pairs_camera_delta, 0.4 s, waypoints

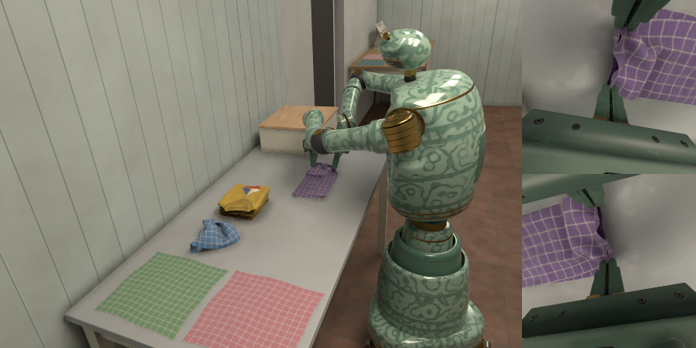R 324 -35 1713, -13 87 47, 42 -38 82, 2. L 237 -45 1754, 6 91 41, -46 39 -80, 2. Base. Camera 1558, -9 -90 -43

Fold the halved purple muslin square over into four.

R: position x=-17 y=-19 z=-41 rotation rx=+2.4 ry=+0.4 rz=-1.5 grip=-2 | L: position x=-16 y=-18 z=-41 rotation rx=+1.9 ry=+0.3 rz=-0.9 grip=-1 | base forward=+0 left=+0 turn_left=+0.0
